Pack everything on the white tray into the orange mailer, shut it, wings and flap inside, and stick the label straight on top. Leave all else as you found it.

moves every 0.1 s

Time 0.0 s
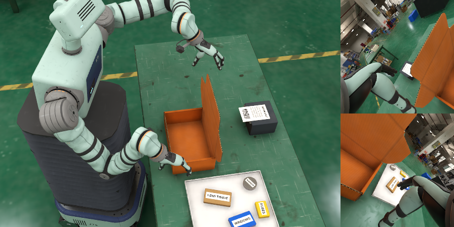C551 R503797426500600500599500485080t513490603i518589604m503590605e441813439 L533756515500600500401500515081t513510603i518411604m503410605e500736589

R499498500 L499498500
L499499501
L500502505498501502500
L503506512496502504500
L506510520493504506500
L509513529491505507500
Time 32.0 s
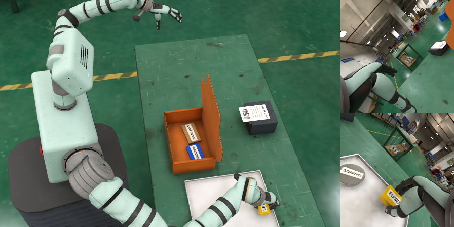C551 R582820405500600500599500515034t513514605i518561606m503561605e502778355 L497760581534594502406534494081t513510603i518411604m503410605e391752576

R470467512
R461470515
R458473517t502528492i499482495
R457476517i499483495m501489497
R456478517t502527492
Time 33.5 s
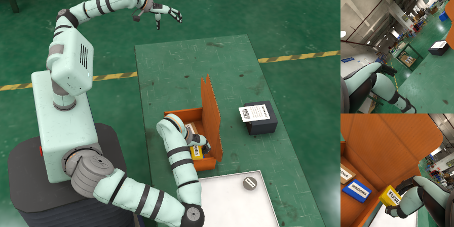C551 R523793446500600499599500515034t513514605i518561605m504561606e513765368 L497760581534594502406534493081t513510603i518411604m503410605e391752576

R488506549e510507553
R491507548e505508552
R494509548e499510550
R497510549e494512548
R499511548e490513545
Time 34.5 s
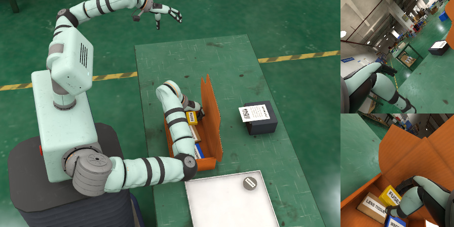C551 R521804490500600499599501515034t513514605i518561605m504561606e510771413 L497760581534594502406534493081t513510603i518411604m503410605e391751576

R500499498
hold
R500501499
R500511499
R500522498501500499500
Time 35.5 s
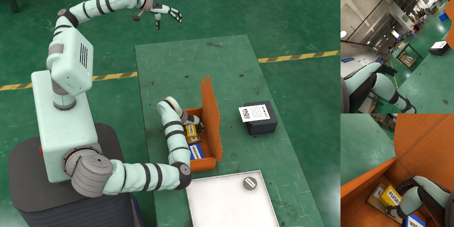C551 R521825490500600500599500515034t513514605i518561605m504561606e506781411 L497760581534594502406534494081t513510603i518411604m503410605e391751576

hold
hold
hold
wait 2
R499498498
hold
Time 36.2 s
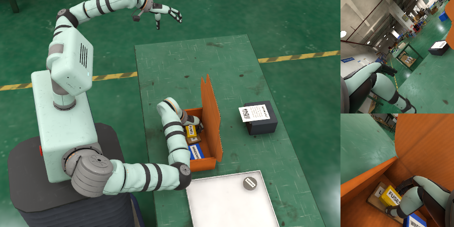C551 R521825489500600500599499515034t513514605i518561605m504561606e506781410 L497760581534594502406534494081t513510603i518411604m503410605e391751576

Rt503528492i499483495m500489496
hold
hold
R500498499500499501500t501515497i499491498m500495498
R500497500t499500500i501500500m500500501
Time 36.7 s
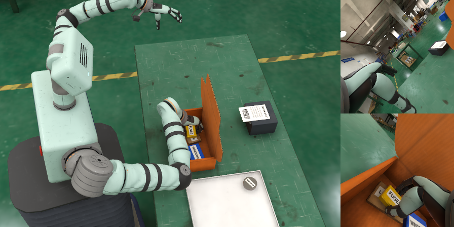C551 R521825489500600500599500516034t514514605i518561605m503561605e506781410 L497760581534594502406534494081t513510603i518411604m503410605e391751576

Rt499499500i500501500m500501500
R499497499t499499500i500502500m500502500
R499496499t500499500i500502500m500502500
R499494498t500498500i500503500m500503500
R499483498t500494500i500508500m500508500
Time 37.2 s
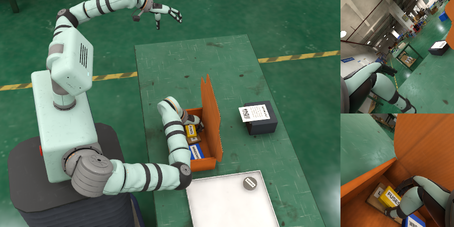C551 R521824490500600500599500516040t513511605i518564605m503563606e506780410 L497760581534594502406534494081t513510603i518411604m503410605e391751576

R499471495t500490499i500513500m500513499e507489499
R498469479t500490500i500512500m500513500e510490485
R497473462e511494469
R497478452499499500500m500503500
R498484448499498500500
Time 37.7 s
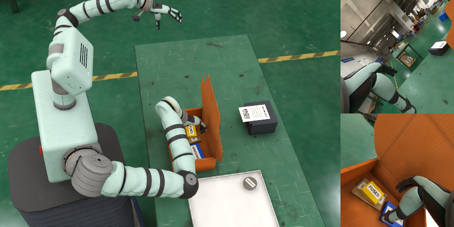C551 R520810475500600501599500517066t513500605i518578605m503578606e511776398 L497760581534594502406534494081t513510603i518411604m503410605e391751576

R499488447499497500500
R499490447499496501500t500501500
R500491447499495501500
R502492446499495500500
R506493446499494500500
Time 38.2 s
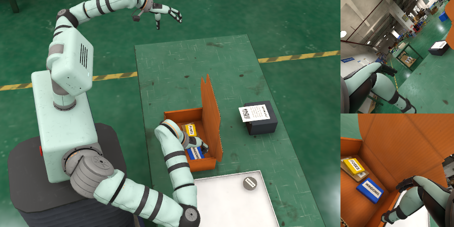C551 R521804447500600501597499525065t513500605i518578605m503578606e510772367 L497760581534594502406534494081t513510603i518411604m503410605e391752576

R510494448499493501500
R518494451499492501500
R527495457500491500500
R538496470500490500500
R547497483500489500500
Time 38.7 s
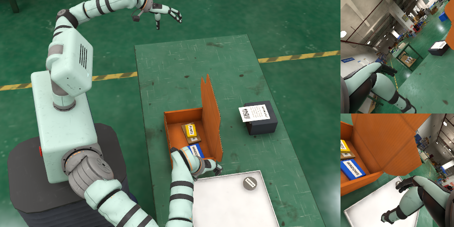C551 R534802423499600500591501541065t513500605i518578605m503578606e498762340 L497759580534594502406534494081t513510603i518411604m503410605e391752576

R551499495500488500500
R551501504500487499500
R550503510500486499500
R548507513500485499500
R545514515500485499500
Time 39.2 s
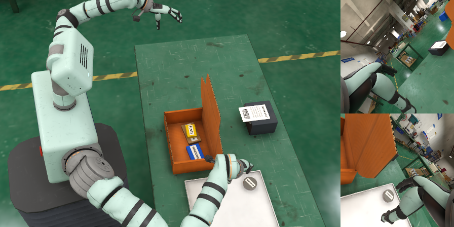C551 R562804425499600500577501563065t513500605i518578605m503578606e504764349 L497760581534594502406534494081t513510603i518411604m503410605e391752576

R540520515500485499500
R527524511501486499500
R514524507501489499500
R504514503500494499500
hold
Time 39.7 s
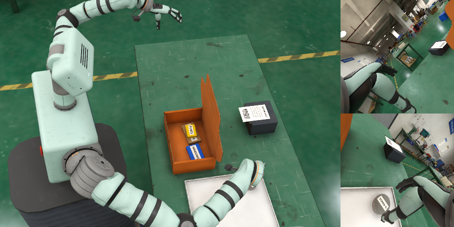C551 R576815430499600500562500579065t513500605i518578605m503578606e509770362 L497760581534594502406534494081t513510603i518411604m503410605e391752576

R498500500
hold
hold
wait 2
R499498500
hold
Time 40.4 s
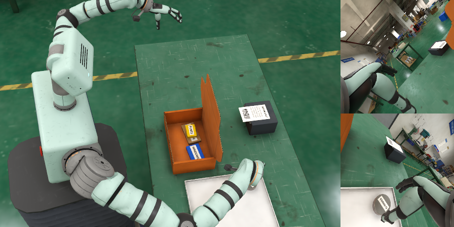C551 R576815431500600500562500579065t513500605i518578605m503578606e509771362 L497760581534594502406534494081t513510603i518411604m503410605e391752576

hold
hold
R499506499t500502500i500499500
R499515499t500506500i500496500m500498499
R498520499500501499500t500501500i500499500m500499500
R498522500t499499500i500501500
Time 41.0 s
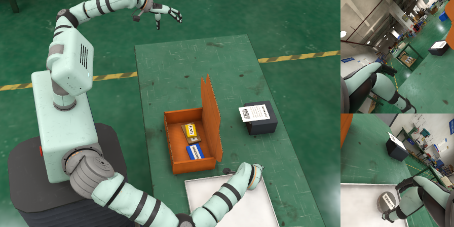C551 R575823431500600500562500578060t513503605i518576605m503577605e508774363 L497760581534594502406534494081t513510603i518411604m503410605e391752576

R499519500m500501500
R499514499
R499507499
hold
hold
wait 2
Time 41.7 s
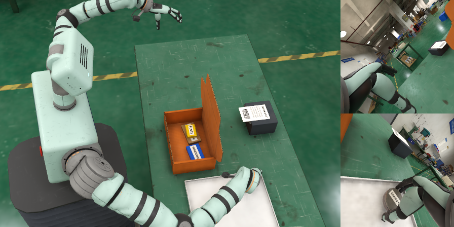C551 R575828431500600500562500578063t513502605i518578605m503578605e507777364 L497760581534594502406534494081t513510603i518411604m503410605e391752576

Rt500501500i500498500m500497500
Rt500507500i500492500m500492500
Rt500510500i500488500m500488500
Rt500510500i500488500m500489500
Rt500509500i500495500m500495500
Rt500503500m500499500
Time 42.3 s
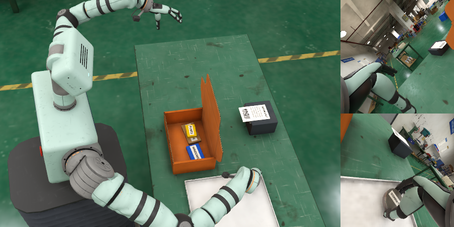C551 R575828431500600500562500578047t512508605i518568606m503567605e507777364 L497760581534594502406534494081t513510603i518411604m503410605e391752576

Rt501516498i499491499m500496499
Rt502527495i499483497m500492498
R499496499t502530493i499481496m500490497
R499485500t502530492i499478495m501487497
R498472499
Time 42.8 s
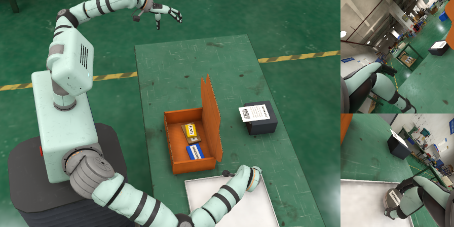C551 R575824431500600500563500578044t513510605i518567605m503567605e507776364 L497760581534594502406534494081t513510603i518411604m503410605e391752576

R488463495500502501500
R476460491500504501500t502529493m500488497
R465465487500505500500t502528494i499481496m500489498
R458471485500506500500t502526495i499482497m500490498
R455475485500505501500t501524495i499484497m501491498
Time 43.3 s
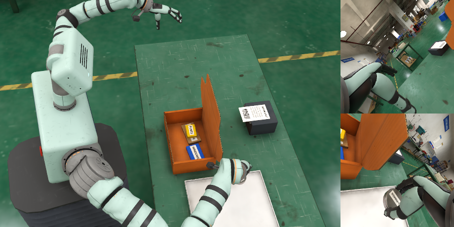C551 R559806425501600500569500572044t513510605i518567605m503566605e503766348 L497760581534594502406534494081t513510603i518411604m503410605e391752576

R454477486500505502500t501522496e483484471
R453479488500505501500t501521496i500485497m501492498
R452480492500504501500t501521497i500486498
R454483505500504502500
R458487520500505502500
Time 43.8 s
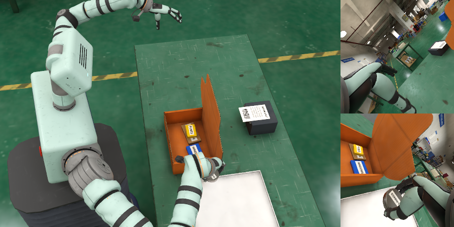C551 R534796423501600500575500566044t513509605i519566605m503566605e496757336 L497759580534594502406534494081t513510603i518411604m503410605e391752576

R466494534500504501500t501524496i499485497
R474501543500504501500t501525495i499484497m500491498
R482505548t501526495
R487508549t502526495
R493510549i499483497
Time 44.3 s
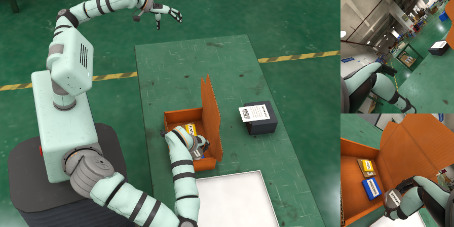C551 R523799448499600499579501562044t512509604i519566605m503566605e509765357 L497760581534594502406534493081t513510603i518411604m503410605e391751576

R499511547501499499500
R505511538
R507509526501499500500
R505504513
hold
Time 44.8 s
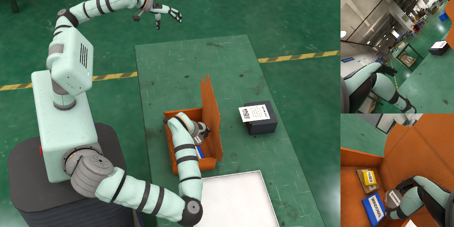C551 R525803464500600499578501563044t512509604i519566605m503566605e512771376 L497760581534594502406534493081t513510603i518411604m503410605e391751576

hold
hold
hold
hold
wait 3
R499511498
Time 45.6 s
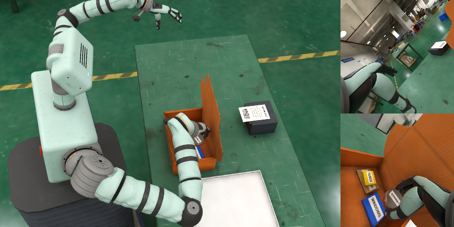C551 R525803464500600500578500563044t512509604i519566605m503566605e512772375 L497760581534594502406534494081t513510603i518411604m503410605e391751576

R499524499
R499533499
R499538499
R499533499
R499524498
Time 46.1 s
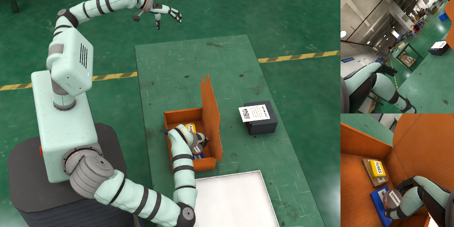C551 R525821464499600500578501563044t512509604i519566605m503566605e507781375 L497760581534594502406534494081t513510603i518411604m503410605e391751576

R499512498500500499500t504526495i498484497
hold
hold
R500499500t501520497i499487498m501493498 L502502494499502498500t500498501i500502501m500503500
Rt500507500i500496500m500498500 L506507488499505495500t500492501i500508501m500508500
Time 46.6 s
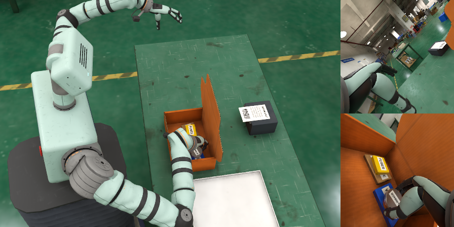C551 R525825464500600500578500563044t514509605i517566605m503566605e506783374 L497760580535594501407535494081t513510603i518411604m503411605e391753576

Rt499500500i501500500m500501500 L508510483498507493500t500495501i500506501m500501500
Rt499499500i500501500m500502500 L510512480497508492500t500486503i500508502m500505501
R500498499t499499500i500502500m500502500 L511514479497509491500t500496500i500502500m500504500
R500496499t500498500i500502500m500503500 L511514479497510491500i500503500
R499488499t500496500i500506500m500506500 L511514479498509491500m500504500
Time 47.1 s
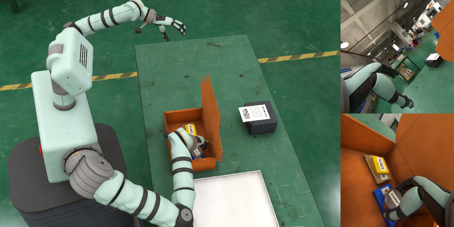C551 R525824464500600500578500563050t513506605i518569606m503568605e506783375 L504768570548587490413549507067t513499605i518421606m504419605e395768573

R499479499501499500500t500494500i500508500m500508500 L511514479498509491500t500499500m500502500
R497476500501494500500t500496500 L511513479497509492500t500486501i500509501m500506500
R495477501500488500500m501504500 L511514479497509492500t500498500i500499500m500500499
R489484503500484501500 L511514480497509491500t500492500i500504500m500502500
R484492504500482501500t500501500 L511514480497509491500t500507499i500496499m500498500
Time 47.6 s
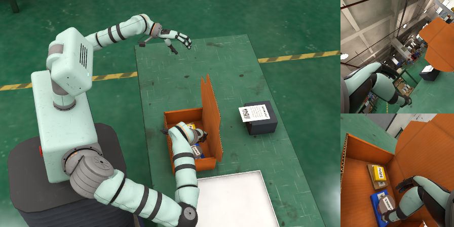C551 R522814465500600500567500575063t513501605i518577606m503576605e509777373 L511776558559577477425563518058t513493605i518424606m504422605e401784566

R481499501500481500500 L511514479497509491500
R480505498500481500500 L512514479497509491500
R480509495500482500500 L512513479498509491500
R481511493500482500500 L511514479498509492500t500502500
R484515494500483501500 L511514479497509492500
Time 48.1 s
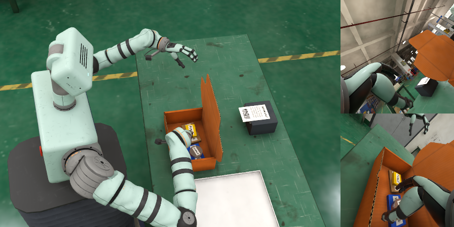C551 R512817464501600500536500593062t513502605i518577606m504577605e508777369 L518785547566565462441576527065t513499605i518422606m504421605e410797555

R488519495500486501500 L512514480497509491500
R494523497500492500500 L512514480497509491500
R497523498 L512513481498509492500
R499517499 L509511484498507493500
R499510500 L506508488498505495500
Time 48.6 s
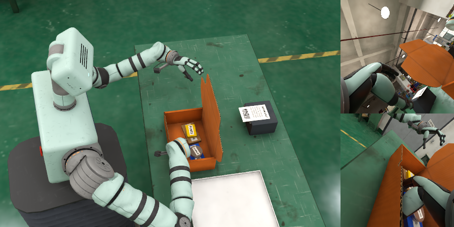C551 R509829463500600500523500597062t513502605i518577606m504577605e504782367 L525792537568553449457585531066t513500605i518422606m504421605e421804543

R499506499500500500500 L503504493
L501500498500501500500
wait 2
Rm500502501
Rt500501500
L500499500
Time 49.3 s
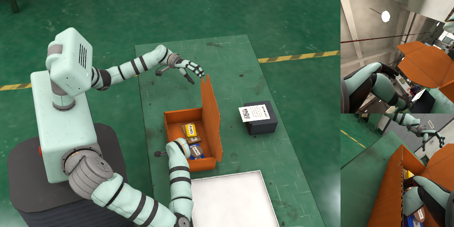C551 R509829463500600501523499597062t513502605i518577606m503576605e504782367 L526794534567550445461587531066t513500605i518422606m504421605e423805542

L501499501
Rt499501500i500500499
Rm500503501
hold
hold
Ri500500501m500503502 L506499493
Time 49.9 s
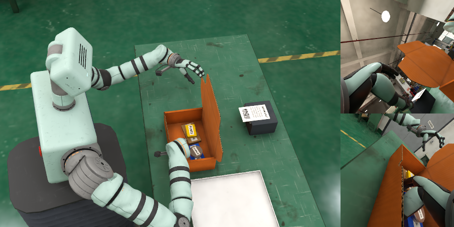C551 R509829463500600501523499597062t513502604i518576605m503576605e504782367 L526794535567550445461587531066t513500605i518422606m504421605e423805542

Rm500504502 L512499486
L509499482
L500498480
L486499481
L474500481
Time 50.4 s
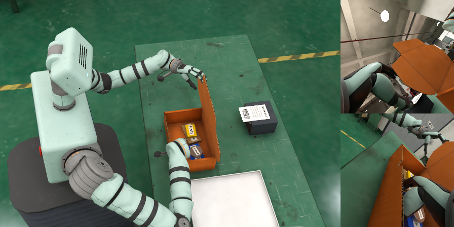C551 R509829464500600501523499597062t513501604i518576606m503575605e504783367 L527794526567550446461587531066t513500605i517422606m504421605e422807538

Rm500505502 L472500477
L476500472
Rt500502501 L486499468i502499500
Rm500506501 L496498465
Rt500502500 L507497466i503497499
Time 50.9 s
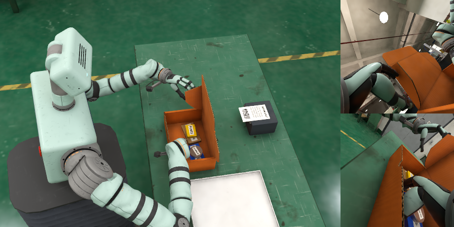C551 R509829464501600501523499597061t513502605i518576606m503575606e504783367 L517794511568550446461587531065t513500605i517423606m504421605e412813532

Rm500507501 L516496468
Rt500502500i500499500m500501500 L524497472i502497499
Rt500507500i500496500m500499500 L528499477
Rt500505500i500497500 L528501486i499500500
Rt500504500i500498500 L526501494
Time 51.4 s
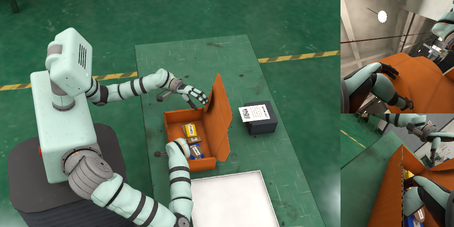C551 R509829463500600501523499597061t513502604i518575605m503576605e504782367 L528794498567550445461587531066t513500605i519420605m503422605e424812527

Rt500503500i500499500 L516500498i499501501
hold
Rt500502500i501500500m500500501 Lm500498500
hold
Ri500501500 L498499500t500498500i500502500m499502501
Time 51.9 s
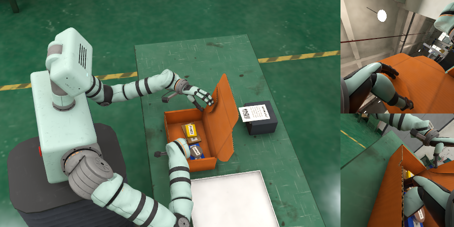C551 R509829463500600501523499597061t513501604i518575605m503576605e504783367 L533794497567550445461587531066t513500605i518421606m504422605e427812526

Rt500501501m500501501 L489499501t500493500i500507500m499508501
Rt500500501i500502500m500502501 L478499503t500489500i500511500m500512500e480507500
Rt500499500i500503500m500503500 L467499505t500490500i500511500
R499505499t500498500 L459498505t500497500i500504500
R499501499m500504501 L453498499t500498500i500503500
